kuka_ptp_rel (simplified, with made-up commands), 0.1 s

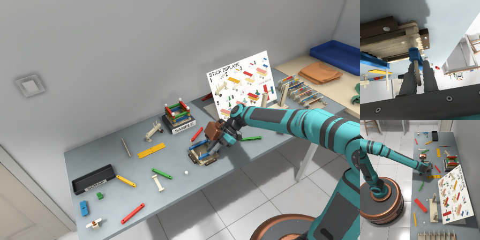R joints 25 -2 124 54 72 -117, 595 -59 60, 29 71 -64, -92 38 0, 12. Base. Camera 214 519 902, 51 -53 -67, -77 -63 -9

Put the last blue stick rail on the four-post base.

PTP_REL {A1 0.01, A2 0.13, A3 0.15, A4 0.08, A5 -0.16, A6 -0.25}
GRIP(10.3)
